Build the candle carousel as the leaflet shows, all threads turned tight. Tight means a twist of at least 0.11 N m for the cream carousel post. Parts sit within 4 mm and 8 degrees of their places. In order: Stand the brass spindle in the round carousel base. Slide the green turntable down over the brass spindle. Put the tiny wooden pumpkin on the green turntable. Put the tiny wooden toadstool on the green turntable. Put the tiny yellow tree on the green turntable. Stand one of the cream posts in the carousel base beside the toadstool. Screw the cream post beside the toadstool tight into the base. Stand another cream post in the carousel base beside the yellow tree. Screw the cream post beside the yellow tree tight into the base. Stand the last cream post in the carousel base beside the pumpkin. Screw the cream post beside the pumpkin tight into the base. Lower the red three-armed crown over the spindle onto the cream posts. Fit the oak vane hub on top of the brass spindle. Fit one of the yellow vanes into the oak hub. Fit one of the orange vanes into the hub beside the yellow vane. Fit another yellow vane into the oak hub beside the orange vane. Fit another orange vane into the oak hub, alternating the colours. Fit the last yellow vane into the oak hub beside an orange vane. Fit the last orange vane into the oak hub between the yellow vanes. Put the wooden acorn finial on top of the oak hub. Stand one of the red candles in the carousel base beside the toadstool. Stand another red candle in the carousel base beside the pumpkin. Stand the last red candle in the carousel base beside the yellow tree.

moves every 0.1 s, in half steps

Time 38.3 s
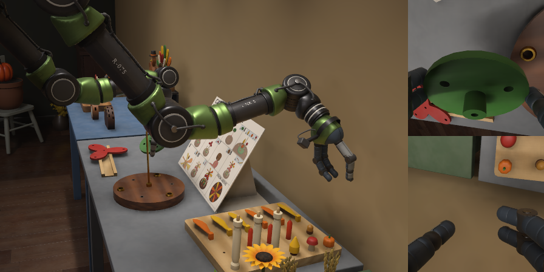C519 R588618516536592484455532584043t500470646i512529646m488530646e479585509 L463640634485593534498535406097t500558646i512445647m488443647e394584589

L522452487483460493500
L520450486483460493500
L517448486483460493500
L513446484481460494500
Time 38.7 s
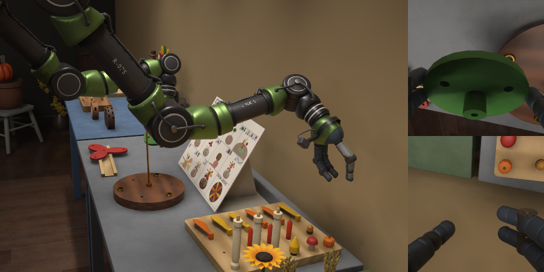C519 R588618516536592484455532584043t500470646i512529646m488530646e479585509 L467631631482596520523524406097t500558646i512445647m488443647e397581593

L511446480479460495500
L508446477480460497500
L505446472479460498500
L499448467478460501500
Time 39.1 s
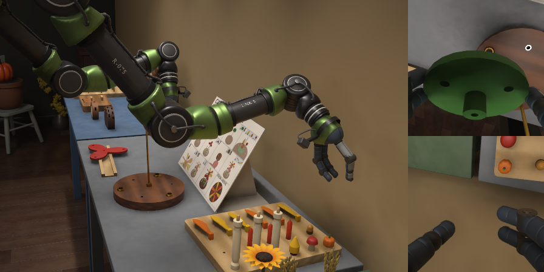C519 R588618516536592484455532584043t500470646i512529646m488530646e479585509 L468622626481598503547512412097t500558646i512445647m488443647e398579595

L496448463478462501500
L489452456478462503500
L483456451477462506500
L477462443477462509500
